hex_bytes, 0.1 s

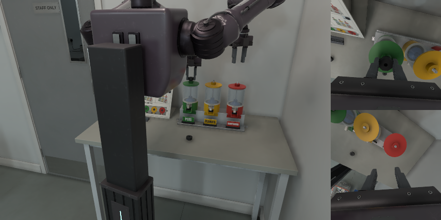R 368 232 1167, -1 100 0, 94 1 33, 43. L 143 353 1292, 0 100 0, 99 1 -16, 31. Base. Camera 1491, -1 39 92, 100 2 0

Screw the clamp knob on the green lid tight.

8008008008008008009CD8008008008008008009F2800800800
